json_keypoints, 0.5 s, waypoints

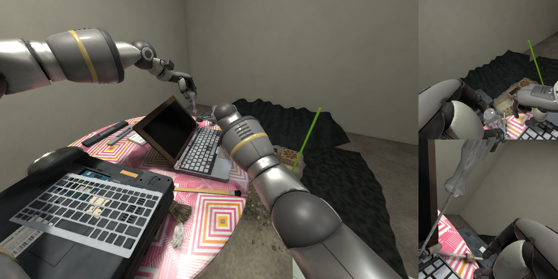R 916 237 67, 33 28 -90, 85 34 41, 7, tips 13 25 105, 13 53 106, 6 37 62, -8 34 55, -18 33 50. L 861 305 186, 8 -35 -93, -98 15 -14, 7, tips 14 -24 104, 15 -51 105, 5 -38 52, -9 -36 47, -18 -35 43. Camera 412 35 387, 72 32 -61, 40 -91 0
{"right": {"points": [876.9, 204.0, 175.6, 904.4, 232.7, 61.5, 927.5, 241.8, 72.6], "thumb": [12.7, 25.2, 104.6], "index": [12.9, 53.1, 105.7], "middle": [5.6, 36.8, 61.9], "ring": [-8.4, 34.2, 55.2], "little": [-18.1, 33.1, 50.1]}, "left": {"points": [851.2, 345.9, 297.7, 847.6, 306.5, 183.6, 874.5, 302.5, 187.4], "thumb": [14.5, -24.4, 104.2], "index": [14.9, -50.7, 105.4], "middle": [5.5, -38.3, 52.3], "ring": [-8.7, -36.1, 47.2], "little": [-18.3, -34.7, 43.0]}}

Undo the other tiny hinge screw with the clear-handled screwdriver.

{"right": {"points": [877.1, 204.1, 175.3, 904.6, 232.9, 61.3, 927.6, 242.0, 72.3], "thumb": [13.0, 25.8, 104.2], "index": [12.7, 53.3, 105.8], "middle": [5.6, 36.7, 61.9], "little": [-17.9, 33.2, 50.2]}, "left": {"points": [866.7, 342.1, 298.2, 853.6, 308.7, 183.2, 870.7, 298.8, 185.9], "thumb": [14.1, -41.5, 98.3], "index": [16.0, -34.2, 99.0], "middle": [5.4, -38.3, 52.3], "ring": [-9.0, -35.5, 46.9], "little": [-17.8, -34.0, 43.8]}}
